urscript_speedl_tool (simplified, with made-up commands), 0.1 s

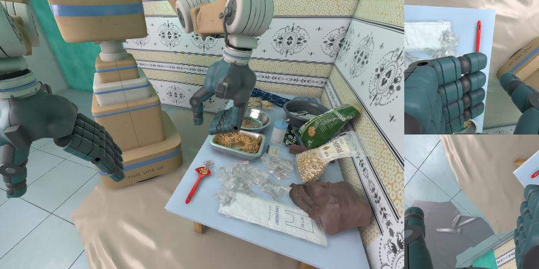R -288 289 267, 1 100 -1, 92 0 40, 156, tips 0 -96 181, 43 93 184, 14 93 184, -14 93 184, -43 93 184. L 45 282 435, -16 99 6, -93 -17 32, 25, tips 0 61 180, 43 10 166, 14 10 166, -14 10 166, -43 10 166. Camera 575, -1 59 81, 100 1 0

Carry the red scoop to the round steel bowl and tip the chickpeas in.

right: speedl(in_tool([0.000, 0.000, 0.000, 0.00, 0.00, 0.00]), a=5)
right: rq_move(0)
right: set_thumb([0.000, 0.000, 0.000])
right: set_index([0.000, 0.000, 0.000])
right: set_middle([0.000, 0.000, 0.000])
right: set_ring([0.000, 0.000, 0.000])
right: set_little([0.000, 0.000, 0.000])
left: speedl(in_tool([0.050, 0.025, -0.007, -0.08, -0.10, 0.20]), a=5)
left: rq_move(214)
left: set_thumb([0.000, 0.000, 0.000])
left: set_index([0.000, 0.000, 0.000])
left: set_middle([0.000, 0.000, 0.000])
left: set_ring([0.000, 0.000, 0.000])
left: set_little([0.000, 0.000, 0.000])
